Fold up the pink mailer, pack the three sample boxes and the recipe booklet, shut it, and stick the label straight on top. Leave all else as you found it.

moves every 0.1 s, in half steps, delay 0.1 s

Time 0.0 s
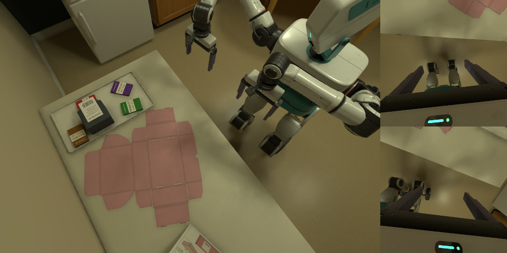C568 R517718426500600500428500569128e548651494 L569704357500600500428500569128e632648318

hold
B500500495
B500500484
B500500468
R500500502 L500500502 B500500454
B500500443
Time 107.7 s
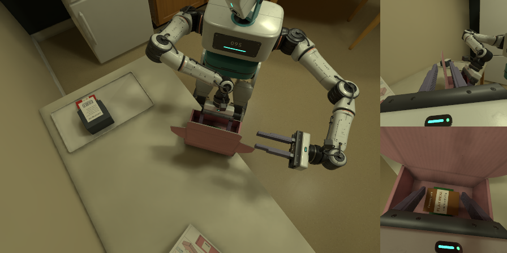C568 R530745338483578440404500527112e475667401 L564689317404500527527500596037e659693367

R481406510500504500500e478450534
R456424519500506500500e465456542
R424456534500512500492e442476548
R396486545502518498486e425494556
R382500549502520498500e418502565
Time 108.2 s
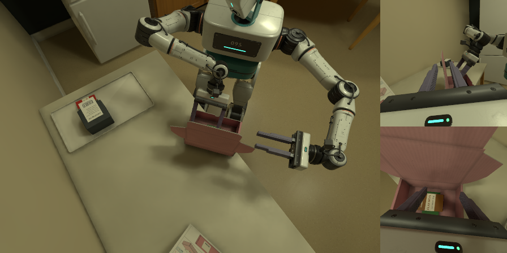C568 R515729345479579442406501535095e462658413 L565689317404500527527500596037e659693367

R379504551502520498493e419510571
R379506553502520500500e425516576
R377506552504522500492e428522582
R378504550504522498500e434528587
R379504553502520498493e441534594
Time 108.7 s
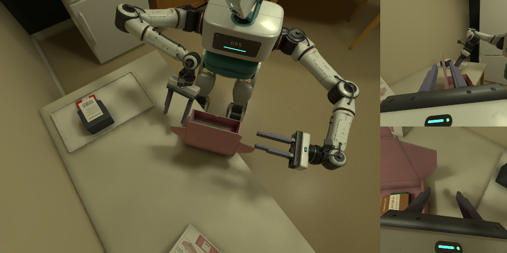C568 R481730359470580449415502552080e440663436 L565689317404500527527500596037e659693367

R379506553502520500500e449538597
R379504553502522500493e457544598
R379504553502522500500e465550597
R379504553504520500492
R378504550504520500500
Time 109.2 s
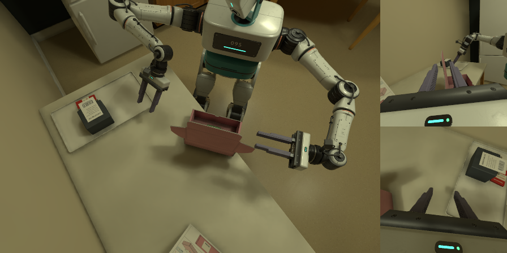C568 R448731373462582456426502567058e429677463 L565689317404500527527500596037e659693367

R378504550502522500493
R379504553502522500500
R379502553502522500492
R379504553502520500500
R379504553502520500493
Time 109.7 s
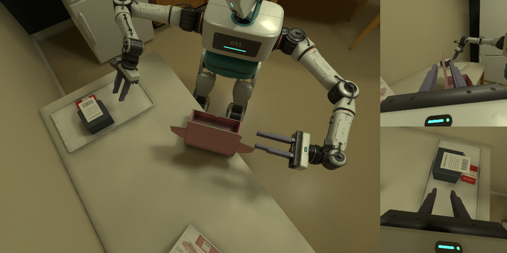C568 R414732387456583466440502580043e428692483 L565689317404500527527500596037e659693367

R379504553502522500500
R388502548502520500500
R432502531502512500500
R477498509
hold
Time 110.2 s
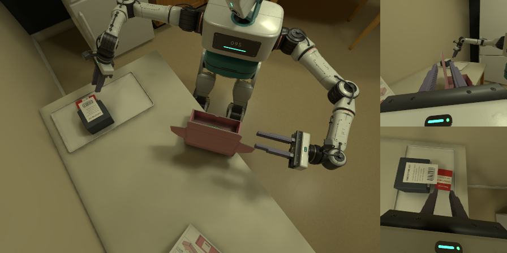C568 R392733397453584473451501587036e429696488 L564689317404500527527500596037e659693367

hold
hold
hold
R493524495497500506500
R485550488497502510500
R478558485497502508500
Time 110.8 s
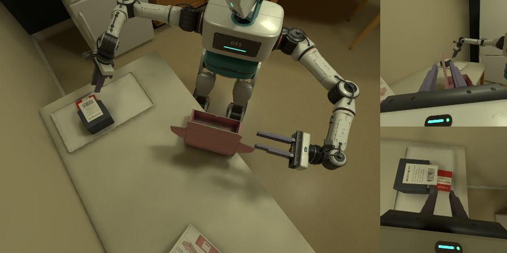C568 R391737396450582472452500588036e430697488 L565689317404500527527500596037e659693367

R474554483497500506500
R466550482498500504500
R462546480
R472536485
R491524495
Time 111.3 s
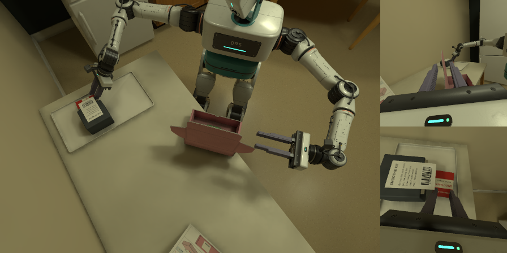C568 R382751391447580472452500588036e429695485 L564689317404500527527500596037e659693367

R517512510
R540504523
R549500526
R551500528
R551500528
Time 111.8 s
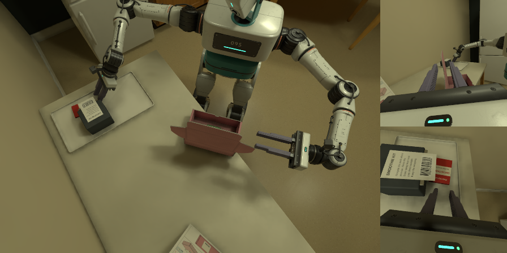C568 R390753396447580471452500588036e430698491 L565689317404500527527500596037e659693367

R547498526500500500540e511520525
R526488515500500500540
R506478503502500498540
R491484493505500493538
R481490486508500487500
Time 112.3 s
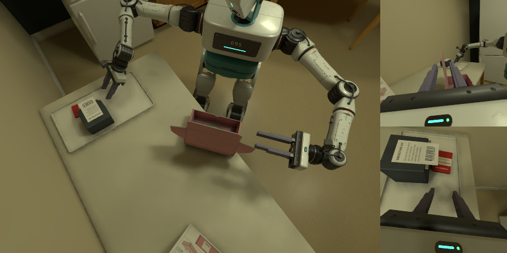C568 R398750400447580472452500588076e431700493 L565689317404500527527500596037e659693367

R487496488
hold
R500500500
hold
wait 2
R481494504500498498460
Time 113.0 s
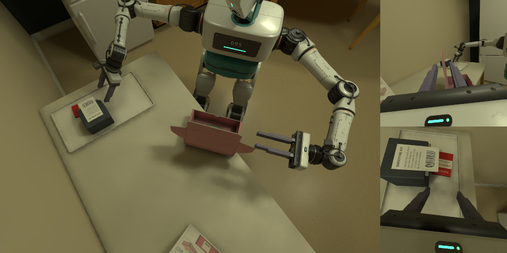C568 R395749398451583474452500588084e430698491 L565689317404500527527500596037e659693367

R461488506500494498460
R442488495498488498460
R432494482500482500500
R433502468500482500500
R440508459500486502460
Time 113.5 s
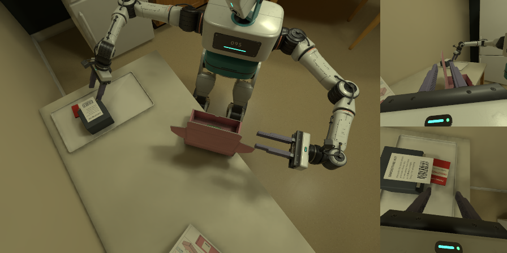C568 R382748396456584469443500582054e429697488 L564689317404500527527500596037e659693367

R453514454500492502460
R469522456500498502460
R485524472498500502460
R502522486498500500460
R521516512500500500474
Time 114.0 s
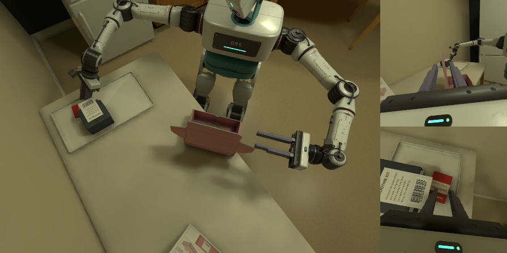C568 R373752386458584466439501579015e427693479 L564689317404500527527500596037e659693367

R541510529
R552510536
R554510538
R552510538
R552510540e516528538
